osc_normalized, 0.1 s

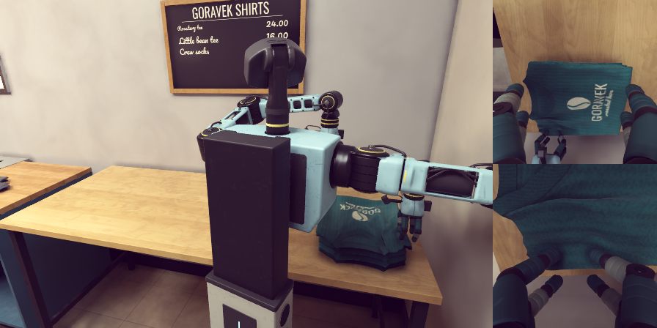R 354 -331 95, 0 0 -100, 97 24 0, 30, tips 19 -23 131, 19 23 131, -19 23 131, -19 -23 131. L 368 -45 292, 0 0 -100, 97 24 0, 112, tips 19 66 132, 19 -66 131, -19 -66 131, -19 66 131. Base. Camera -666 -364 668, 79 51 -34, 53 -85 -3

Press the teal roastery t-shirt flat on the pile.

[0.000, -0.007, -0.006, 0.000, 0.000, 0.000, 0.47, 0.000, 0.000, 0.000, 0.000, 0.000, 0.000, 0.000, 0.000, 0.000, 0.000, 0.000, 0.000, 0.000, 0.000, 0.000, 0.000, 0.000, 0.000, -1.00, 0.000, 0.000, 0.000, 0.000, 0.000, 0.000, 0.000, 0.000, 0.000, 0.000, 0.000, 0.000, 0.000, 0.000, 0.000]
